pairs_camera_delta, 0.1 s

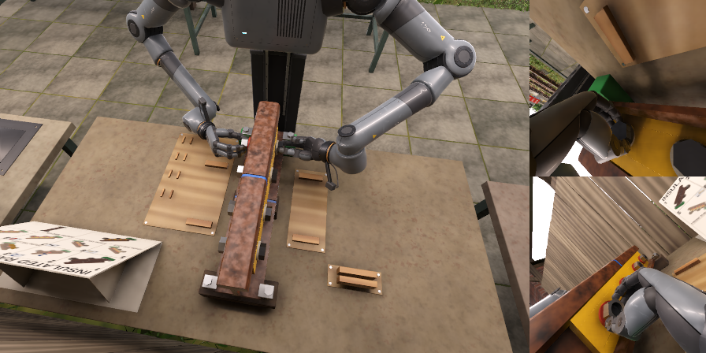R -72 -103 854, 99 14 -8, -16 74 -65, 30, tips 18 22 123, 26 69 124, 6 68 124, -14 43 56. L 55 -88 845, -99 -13 8, -12 28 -95, 31, tips 18 -23 124, 26 -70 125, 6 -70 125, -14 -43 56. Base. Camera 795, 0 -51 -86

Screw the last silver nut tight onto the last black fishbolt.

R: position x=+4 y=+0 z=+0 rotation rx=+20.5 ry=+3.0 rz=-1.8 grip=-15 thumb thumb_x=+4 thumb_y=+31 thumb_z=-10 index index_x=-1 index_y=-16 index_z=-5 middle middle_x=+0 middle_y=-16 middle_z=-6 ring ring_x=+0 ring_y=+0 ring_z=+0 | L: position x=-3 y=+2 z=-1 rotation rx=-17.2 ry=-2.4 rz=+1.5 grip=-15 thumb thumb_x=+4 thumb_y=-32 thumb_z=-11 index index_x=-2 index_y=+18 index_z=-5 middle middle_x=+0 middle_y=+16 middle_z=-7 ring ring_x=+0 ring_y=+0 ring_z=+0 | base forward=+0 left=+0 turn_left=+0.0
